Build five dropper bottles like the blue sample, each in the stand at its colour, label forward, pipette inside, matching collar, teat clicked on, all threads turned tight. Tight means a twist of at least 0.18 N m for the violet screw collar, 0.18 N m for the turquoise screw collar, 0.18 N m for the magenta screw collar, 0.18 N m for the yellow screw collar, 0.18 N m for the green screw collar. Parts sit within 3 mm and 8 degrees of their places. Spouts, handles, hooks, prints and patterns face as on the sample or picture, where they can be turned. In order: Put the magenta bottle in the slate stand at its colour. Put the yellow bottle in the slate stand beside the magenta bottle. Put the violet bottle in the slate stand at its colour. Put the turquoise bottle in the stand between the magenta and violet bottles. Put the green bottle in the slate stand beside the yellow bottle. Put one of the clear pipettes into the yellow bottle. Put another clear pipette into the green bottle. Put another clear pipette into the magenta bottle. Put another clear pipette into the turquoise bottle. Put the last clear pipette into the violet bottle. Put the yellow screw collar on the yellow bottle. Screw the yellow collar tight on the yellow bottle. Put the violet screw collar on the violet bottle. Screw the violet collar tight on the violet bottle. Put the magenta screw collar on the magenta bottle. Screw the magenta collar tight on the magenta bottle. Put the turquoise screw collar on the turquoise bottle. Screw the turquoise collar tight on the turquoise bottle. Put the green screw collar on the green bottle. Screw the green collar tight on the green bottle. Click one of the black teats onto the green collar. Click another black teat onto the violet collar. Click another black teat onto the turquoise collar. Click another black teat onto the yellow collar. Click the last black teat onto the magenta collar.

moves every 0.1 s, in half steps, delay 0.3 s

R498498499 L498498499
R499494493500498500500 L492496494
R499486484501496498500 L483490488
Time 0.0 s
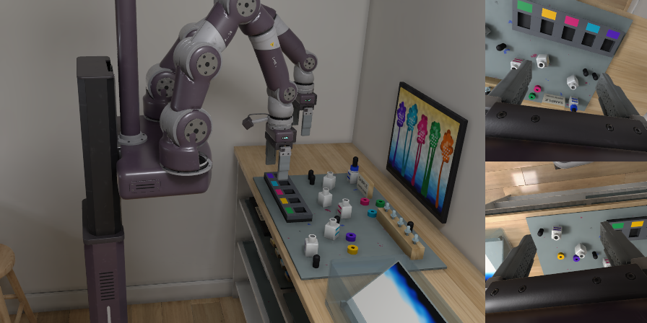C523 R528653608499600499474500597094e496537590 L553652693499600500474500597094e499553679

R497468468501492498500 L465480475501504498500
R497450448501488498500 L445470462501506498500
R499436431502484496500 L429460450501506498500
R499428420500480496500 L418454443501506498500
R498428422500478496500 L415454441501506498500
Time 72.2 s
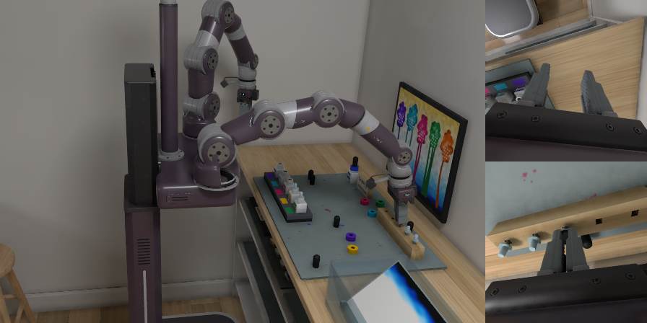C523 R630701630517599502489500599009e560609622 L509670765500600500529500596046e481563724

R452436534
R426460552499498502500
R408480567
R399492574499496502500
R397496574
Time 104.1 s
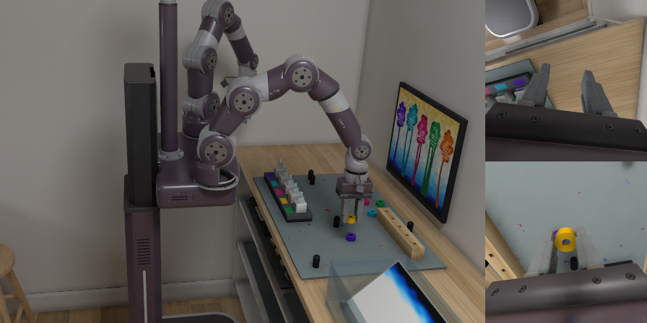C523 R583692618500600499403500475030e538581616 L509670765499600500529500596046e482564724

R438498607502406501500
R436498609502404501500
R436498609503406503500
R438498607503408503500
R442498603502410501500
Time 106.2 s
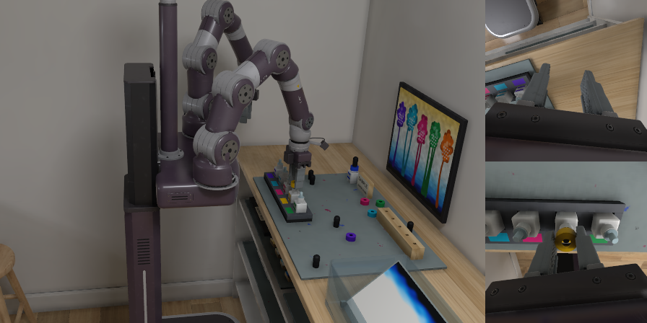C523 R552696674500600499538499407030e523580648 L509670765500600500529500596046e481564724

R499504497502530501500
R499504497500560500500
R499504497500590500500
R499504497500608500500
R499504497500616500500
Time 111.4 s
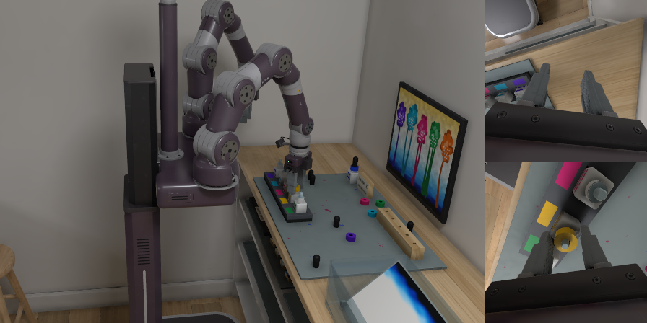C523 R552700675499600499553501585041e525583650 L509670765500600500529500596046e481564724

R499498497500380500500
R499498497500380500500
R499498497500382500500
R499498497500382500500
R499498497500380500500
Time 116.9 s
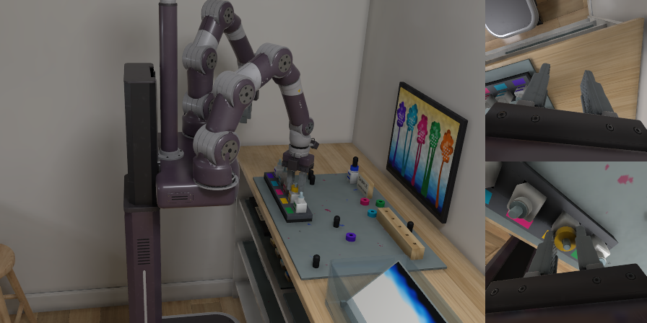C523 R552700674499600499585500448029e525583649 L509670765500600500529500596046e481564724

hold
hold
hold
R498500499501478498500
R498498499501448498500
R499498497500420500500
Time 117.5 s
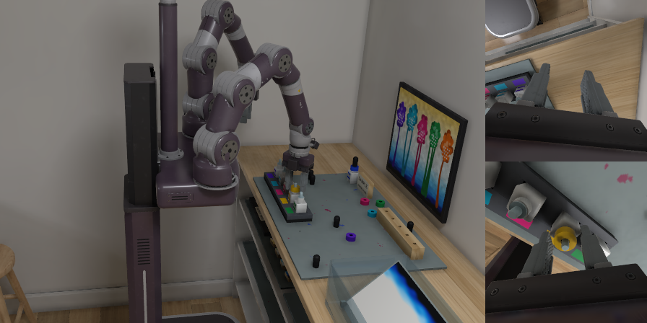C523 R552700674499600499585500448041e525583649 L509670765500600500529500596046e481564724

R499498497500402500500
R499500497500392500500
R499498497500390500500
R499498497500390500500
R499498497500390500500
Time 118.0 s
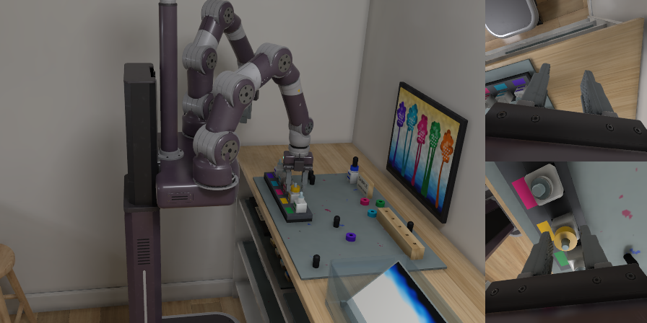C523 R552700675500600499600500508041e525583649 L509670765500600500529500596046e481564724

R499500497500390500500
R499500497500390500500
R499498497500390500500
R498498499500388500500
R498498499500390500500
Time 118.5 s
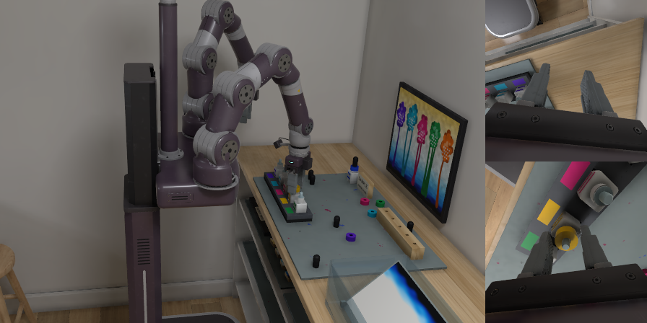C523 R552700674500600499536501593041e525583649 L509670765500600500529500596046e481564724

R499498497500390500500
R501498498500388500500
R499500497500390500500
R499500497500390500500
R499498497500390500500
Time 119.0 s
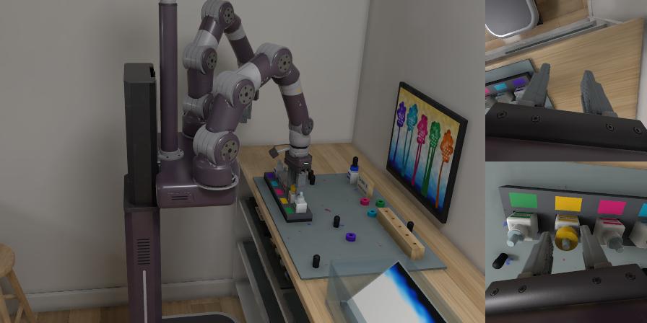C523 R552700674499600500439500579041e525583649 L509670765500600500529500596046e481564724

R499498497500390500500
R499498497501390498500
R499498497501390498500
R498498499500392500500
R498500499500410500500
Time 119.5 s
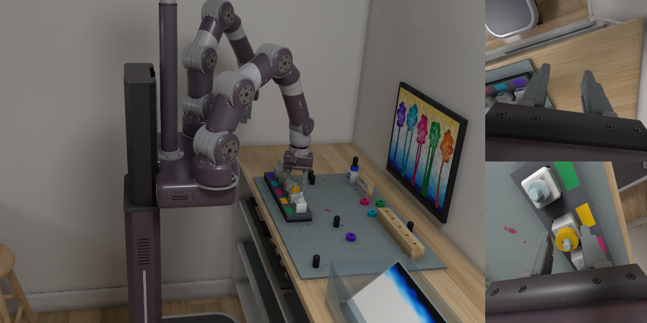C523 R552700674499600500400499491041e525583649 L509670765500600500529500596046e481564724

R499500497500434500500
R499498497500462500500
R499498497500486500483
hold
hold
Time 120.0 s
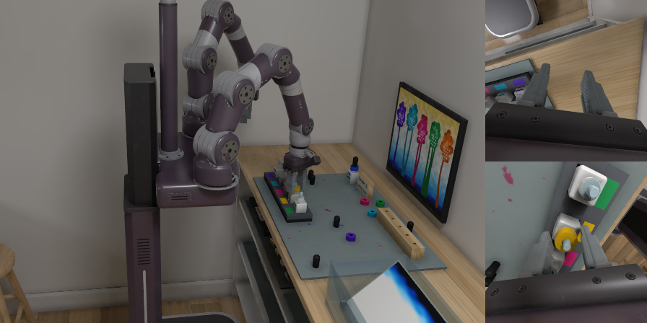C523 R552700674499600499431499428041e525584649 L509670765500600500529500596046e481564724

hold
R499498497501502498500
R499498497501524498500
R499500497500552500490
R499500497500580500500
R499500497500600500500
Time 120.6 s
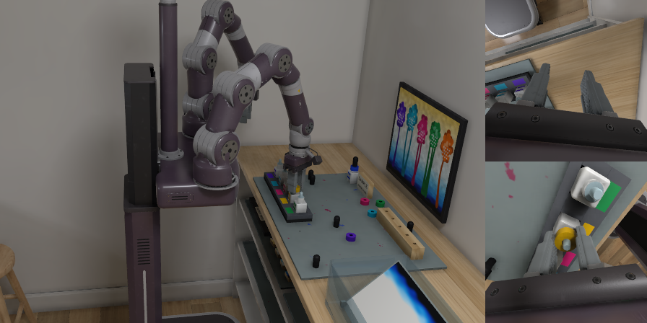C523 R552700674500600500430499429030e524583649 L509670765500600500529500596046e482564724

R501500498500608500500
R501500498500610500500
R501500498500612500500
R501500498500612500500
R501498498500612500500
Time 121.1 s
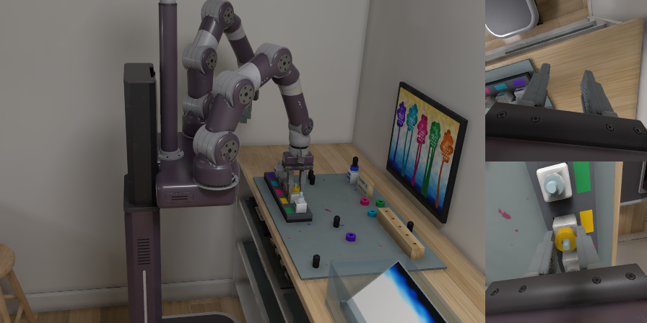C523 R551700674499600499400499493030e524584649 L509670765500600500529500596046e482564724

R501498498501612498500
R501498498501614498500
R501500498500612500500
R499500496500594500500
R499498497500568500500
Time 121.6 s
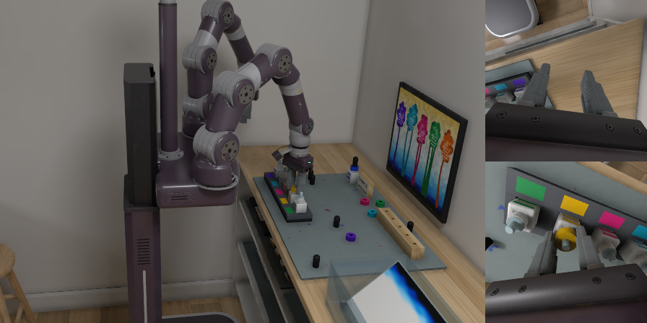C523 R551700675499600499442500582030e525584649 L509670765500600500529500596046e481564724

R499498497500540500500
hold
hold
R499498497500504500511
hold
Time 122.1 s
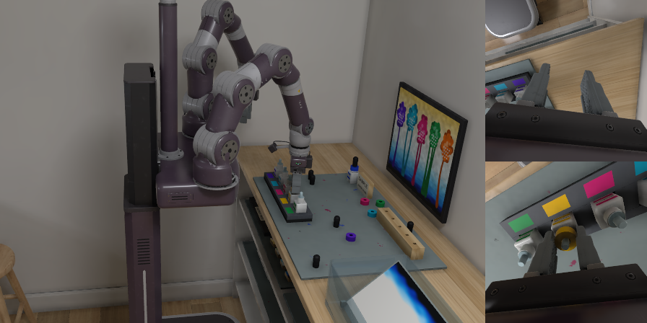C523 R552700675499600499510501599030e525584649 L509670765500600500529500596046e481564724

hold
hold
hold
R499486497
R499470497
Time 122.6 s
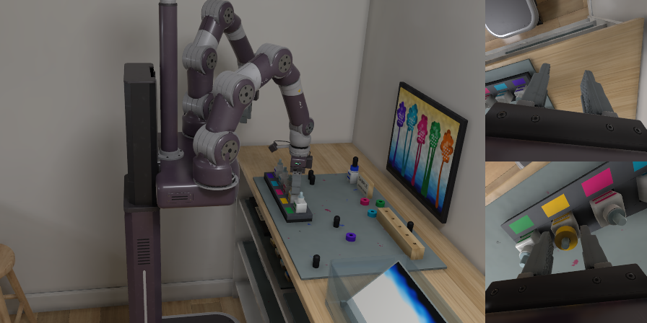C523 R552700675499600499512501599041e525584649 L509670765500600500529500596046e482564724

R501454492501496498500
R507446486501494498509
R524462464500482500500
R542486441499470502500
R561512420500460500500
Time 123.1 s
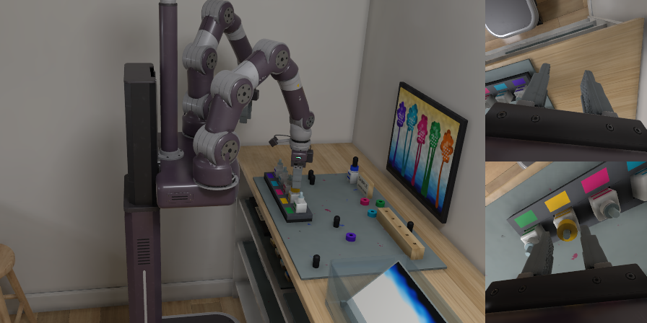C523 R552693674500600500510500599041e522580647 L509671765500600500529501596046e482564724

R572528407500452500500
R574538399498450499500
R574540401498450499500
R572542400499448497500
R572542400499448497500
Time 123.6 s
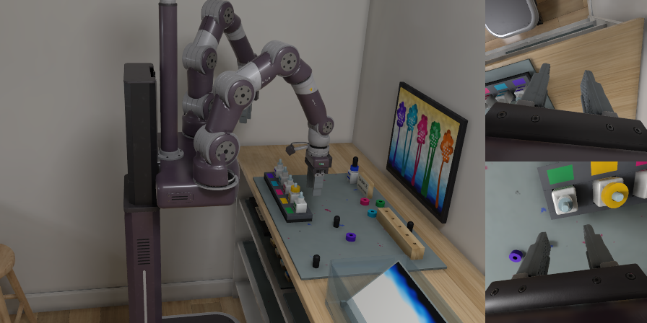C523 R566693656498600500477499597050e528579637 L509670765500600500529500596046e481564724

R568542405499454497500
R562540416499458497500
R543534439499468497500
R526526463499482497500
R510516483497492497500
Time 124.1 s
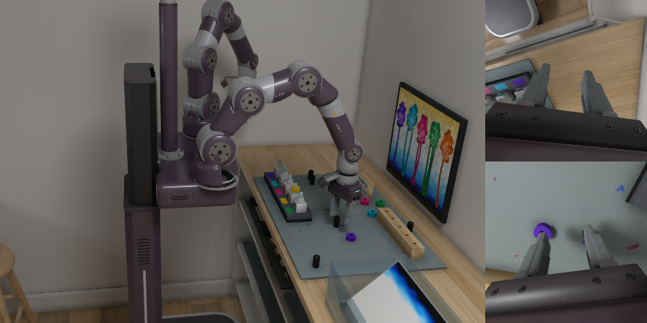C523 R585704631498600501438498578050e544590625 L509670765500600500529500596046e481564724

R502506494
hold
R498498499500500500500
hold
hold
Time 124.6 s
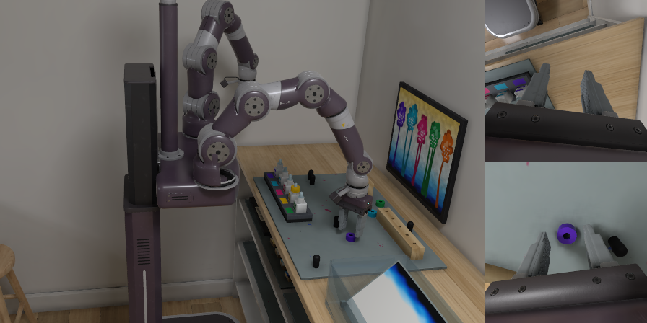C523 R590709625499600500428500570050e549596620 L509670765500600500529500596046e481564724

R504512501
R507526505
R505532504
R499526502
R498514499
hold
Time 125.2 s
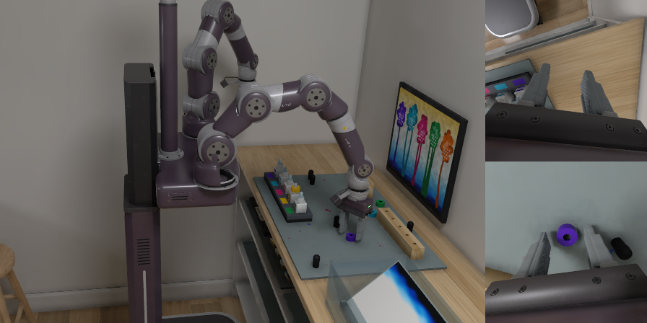C523 R591714625499600500428499570050e551600621 L509670765500600500529500596046e481564724

hold
R498498499500500500460
R498498499500500500460
R498498499500500500464
hold
